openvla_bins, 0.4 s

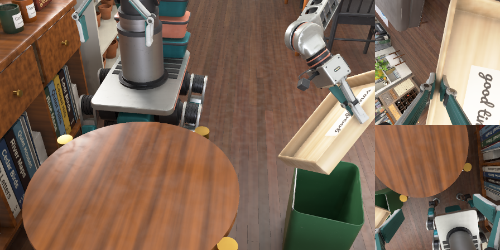R -167 -195 876, 0 80 60, -99 -9 11, 144. L 466 -23 1008, 59 80 6, -11 0 99, 10. Camera 648, 0 -80 -60

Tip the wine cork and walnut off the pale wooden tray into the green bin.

128 128 128 128 128 128 255 103 117 108 147 83 159 0
